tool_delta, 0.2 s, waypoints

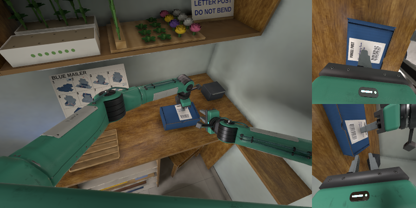R 253 609 445, -16 56 81, -11 -83 55, 29. L 164 655 522, 12 99 2, 19 0 -98, 0. Base. Camera 744, 0 76 65, 100 0 0

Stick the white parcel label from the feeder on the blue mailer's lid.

R497501498502500500521 L498510512500500500501 B500500500
